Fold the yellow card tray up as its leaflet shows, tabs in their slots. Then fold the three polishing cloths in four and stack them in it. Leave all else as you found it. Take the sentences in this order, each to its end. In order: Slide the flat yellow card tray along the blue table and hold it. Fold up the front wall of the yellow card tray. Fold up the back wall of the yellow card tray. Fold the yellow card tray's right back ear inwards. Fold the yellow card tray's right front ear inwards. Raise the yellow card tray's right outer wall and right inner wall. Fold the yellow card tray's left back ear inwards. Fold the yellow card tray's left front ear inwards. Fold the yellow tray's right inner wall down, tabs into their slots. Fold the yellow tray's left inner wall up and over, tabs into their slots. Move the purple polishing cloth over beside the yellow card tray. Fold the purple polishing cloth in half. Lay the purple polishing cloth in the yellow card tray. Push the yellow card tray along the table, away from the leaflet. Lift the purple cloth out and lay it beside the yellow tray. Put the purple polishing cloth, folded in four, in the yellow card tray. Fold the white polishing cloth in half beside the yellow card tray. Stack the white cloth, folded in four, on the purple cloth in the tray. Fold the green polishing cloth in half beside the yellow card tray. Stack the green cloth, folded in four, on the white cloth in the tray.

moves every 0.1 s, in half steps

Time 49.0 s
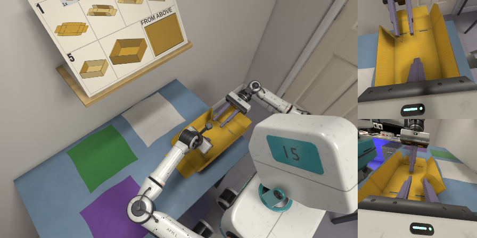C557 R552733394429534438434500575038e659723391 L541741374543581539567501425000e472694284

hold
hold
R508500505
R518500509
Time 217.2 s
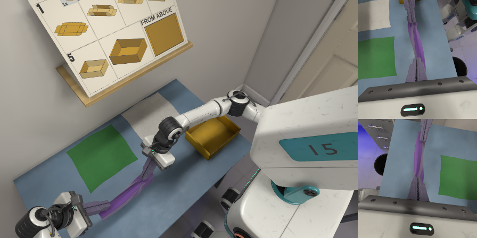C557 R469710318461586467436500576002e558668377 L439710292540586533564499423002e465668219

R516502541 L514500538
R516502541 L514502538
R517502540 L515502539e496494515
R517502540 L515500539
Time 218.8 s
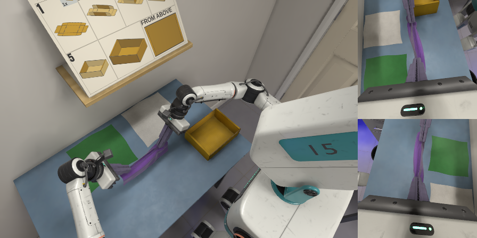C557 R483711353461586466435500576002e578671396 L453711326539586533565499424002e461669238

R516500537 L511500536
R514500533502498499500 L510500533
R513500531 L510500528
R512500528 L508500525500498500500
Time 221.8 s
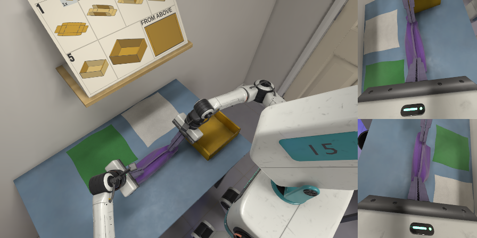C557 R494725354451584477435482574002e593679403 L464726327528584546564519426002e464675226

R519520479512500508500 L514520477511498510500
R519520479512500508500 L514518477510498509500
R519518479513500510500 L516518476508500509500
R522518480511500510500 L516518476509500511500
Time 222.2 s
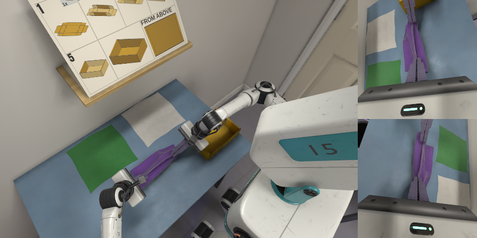C557 R498730349445582485437471572002e595682403 L468730323522582552563529428002e467675215

R522518480511502510500 L516518476511500510500
R521518478512500508500 L518516475511500510500
R519516479512500508500 L515518474511500510500
R521516478510500509500 L515518474511500510500
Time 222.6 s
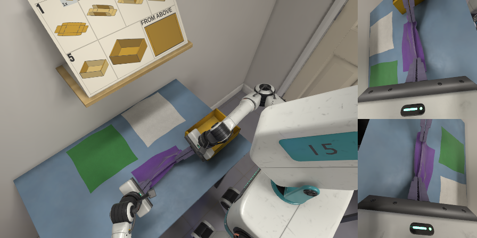C557 R502733345439579491439461569002e597685403 L472734318516579560560540431002e472674205

R521516478510500509500 L518516475510500509500
R521514478510502509500 L518514475508500509500
R520512476509502507500 L516512476508500508500
R520512476507500506500 L516512476505500507500
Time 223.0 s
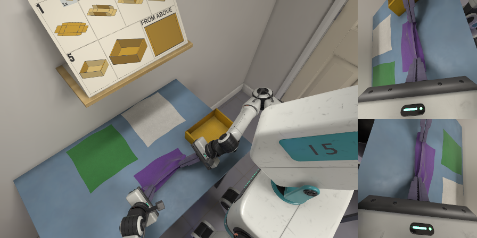C557 R506736340434575497442452566002e597690401 L476736313512575565558548434002e477671197

R521510478503500503500 L516510476504500505500
R520508481503500501500 L517508478
R516506482503500501500 L515506478
R514504483 L511506480
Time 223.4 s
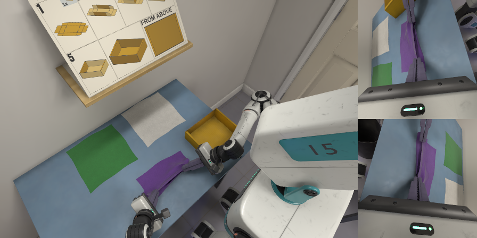C557 R510738336433574498443450565002e596693400 L480738309511574566557550435002e480668193

R513504486 L508504483
R509502492
L500502496
hold
hold
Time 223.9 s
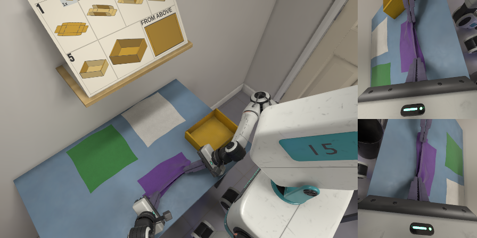C557 R511738334433574498443450565002e596694399 L481738308511574566557550435002e481667191

R502500499500500500518 L497500497499500503518
hold
L497500497500498500500
hold
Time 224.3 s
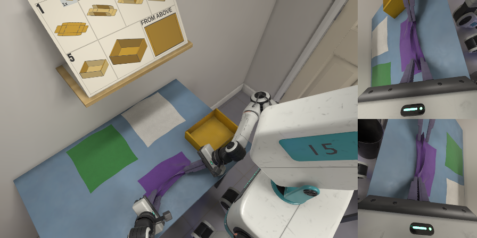C557 R512738334433574498443450565012e596694399 L480738307510574566557550435020e481667191

hold
hold
L502500499
R503492497499500498500 L505492496
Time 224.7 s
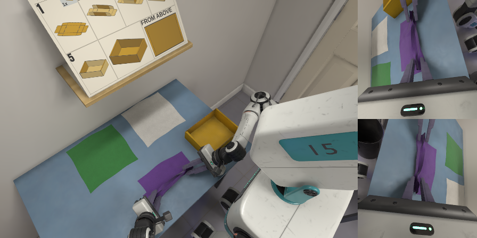C557 R512738334433574498443450565020e596694399 L481738307510574566557550435020e481667191

R506484493499500498507 L506482493497500499507
R505476491499500498500 L506476493
R505474491497502497503 L506474493497500497510
R504474494496502495500 L507474495494500496500
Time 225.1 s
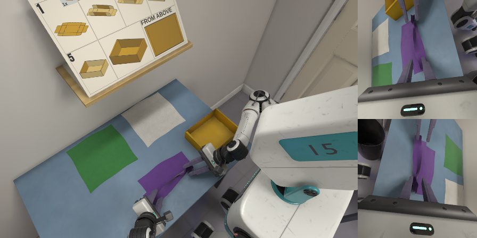C557 R513733332435576497442453567030e594692399 L482733305511576564558548434030e483665189

R501476497494502492500 L504474498491500495500
R496478502493502488500 L499478503489498494500
R495482504492502486500 L496482506484498494500
R492484508491502484500 L495486509484498494500
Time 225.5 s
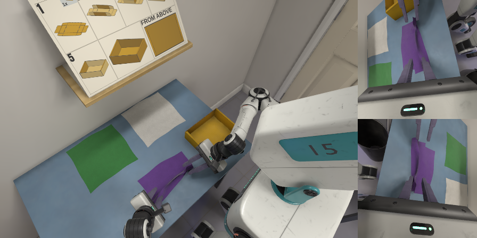C557 R512728333442581494439462570030e591688400 L482728306514581557560538430030e480666192

R491486510491502484500 L491486510484498494500
R490488511491502484500e491476504 L490488511483498492500
R490490511491502484500e493478503 L490490513483498492500e466512547
R487492514492502486500 L488492518482498495500
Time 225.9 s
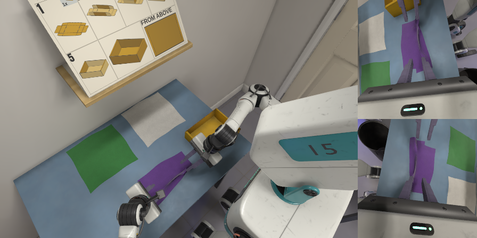C557 R510726335452587489437475573030e589683400 L480726309518587546564526427030e474670201

R486498517492500486500 L486498519483498496500
R483504522491500484500 L483504522482498495500
R481506526491502484500 L482506525484498494500
R481508526493502483500 L482508525484498494500
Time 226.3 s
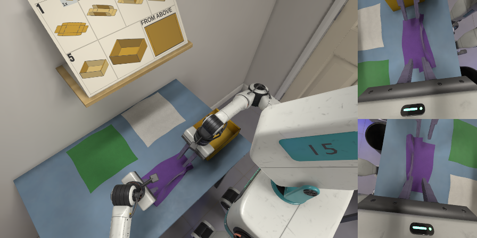C557 R506727340463591483435488575030e587682400 L476726314522591535565513425030e467673214

R482508525494500485500 L481510526483498496500
R483508522494500487500 L482508523483500496500
R485508522494502487500 L485506520486500497500
R487506516495502489500 L488506518490500498500
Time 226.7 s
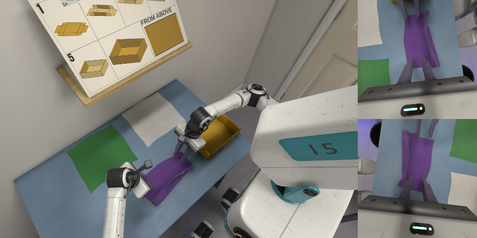C557 R503728345473594479435498576030e584681398 L473728319525594524566502425030e463675227

R490504513497500493500 L491506515493498499500
R495502509 L495502509
R497500503 L497500503500500500500
hold
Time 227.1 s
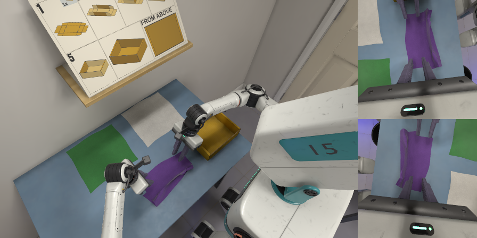C557 R502729347475594478434500575030e583681398 L471729320525594522566500425030e462675231

hold
R500504500497500499500 L501504502499500498500
R502510499497500497503 L500508504497500497503
R503514501494500496500 L499514509494500496500
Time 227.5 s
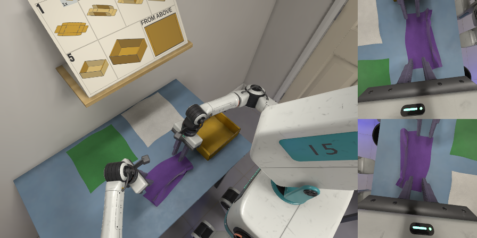C557 R502730347476594476434503575030e583681397 L471730321527594520566498425030e462675233

R502518499493500494500 L500516511493500494504
R504520498491500493500 L503520512492500492500
R504520498491500493500 L501522513492500491500
R503522501493500494500 L500522511492500492500
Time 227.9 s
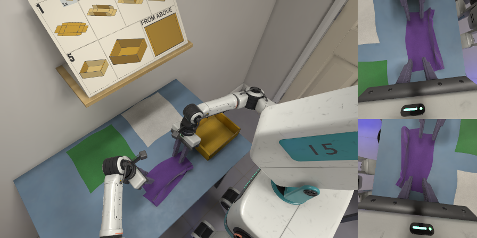C557 R502734347481593470435511575033e583684397 L472734324533593515566489425034e462677239

R502524499493500494500 L501524506494500496500
R502524499 L500524504497500497500
R500522500 L499522503
R500518500 L500518500
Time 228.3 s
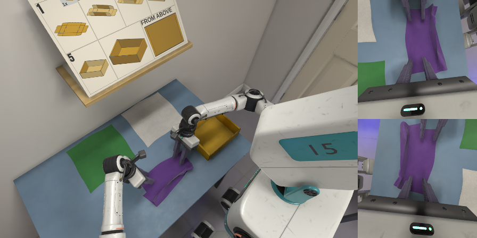C557 R503739346483593467435514575033e583687396 L472739325535593513565486426034e462679242

R500512500 L500514500
hold
hold
R500500500
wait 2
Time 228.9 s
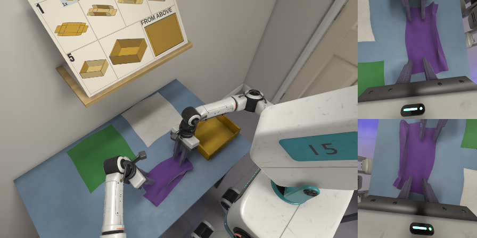C557 R503741346482593468435514575033e584687396 L472741325534593513565486426034e462680242

R500504500 L500502500
R500506500
R500506500 L502502499
R502508499 L502502499
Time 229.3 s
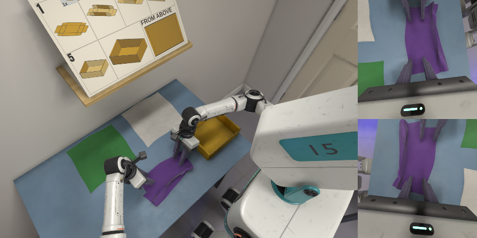C557 R503741346482593468435513575033e584688396 L472741324534593513565486426034e462680242

R502508499500500500503
R502508499499500498503 L498502501
R502508499499500498503 L498504501
R500508500499500498503
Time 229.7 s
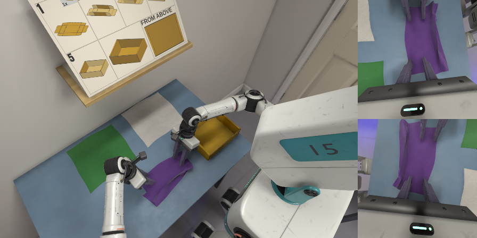C557 R503741346482593468435513575036e584688396 L472741324534593513565486426034e462680242

R497508503 L496504502
R494508507 L495504504
R488508514 L493504509
R486508519 L490504513
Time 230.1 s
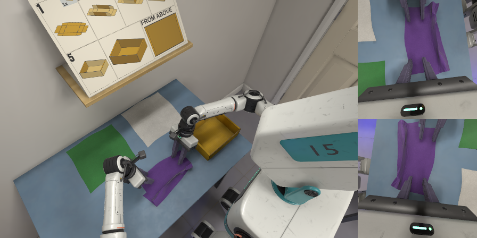C557 R501741348482593467435513575035e583687396 L471741326534593513565486426034e462680243

R485510522 L487506514
R483510522 L486506513
R482510523 L486506513
R482512523 L487506514
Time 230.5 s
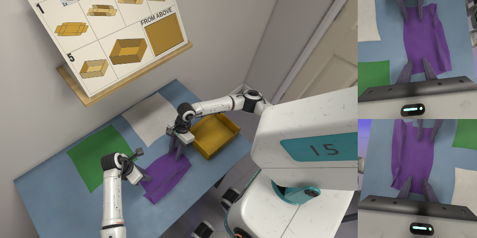C557 R497741352482593467435513574035e581687395 L468741329534593513565486426034e462681246

R485512522 L488508514
R487512521 L488508512
R489512516 L489506509
R492512512501500497500 L492506506
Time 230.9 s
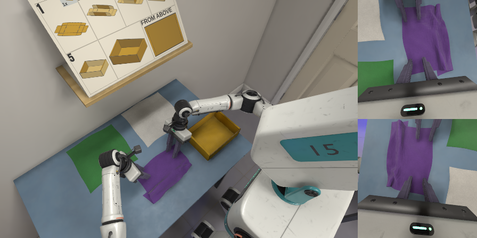C557 R495741356482593467435513574035e580686394 L466741331534593513565486425034e462680250

hold
hold
L498506501
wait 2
R500510504502502499500 L498508501501500502500
R500512504505502502500 L498508501504500505500
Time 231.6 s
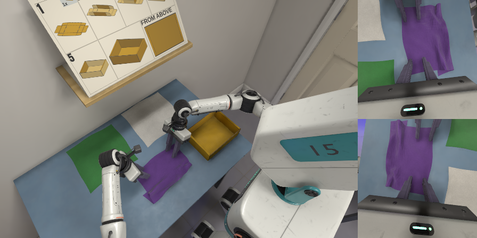C557 R494741356482593469435512575036e579686394 L466741331534593514565487425034e462680250

R501512502506500504500 L499508498507500506500
R501510502506500504500 L499506498508500508500
R501510502509502505500 L499506498508500508500
R501510502509502505500 L500506500507500506500
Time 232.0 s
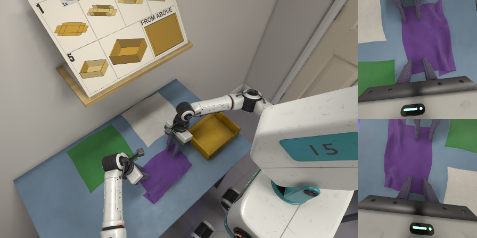C557 R494742356477594474435505575036e581686395 L466742331528594519566496425034e462681245

R501510502506500504500 L502504499504500505500
R501510502503500503500 L500504500504500505500
R501508502503500501497 L499506498
hold
